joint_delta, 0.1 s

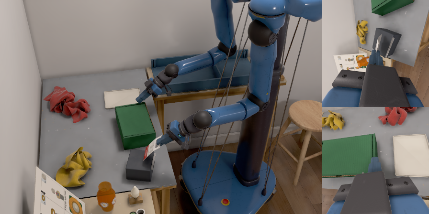R joints -5 -22 108 -6 -34 8, 470 -192 98, 79 1 -61, 2 -100 0, 0. L joints 15 -13 118 33 -67 -133, 494 215 184, 69 -33 -65, -58 27 -76, 0. Torso joints 738. Base. Camera 899 1428 1446, -25 -73 -64, -95 32 0

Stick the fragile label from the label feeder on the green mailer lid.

R499501495499498501501 L386485511403569635499
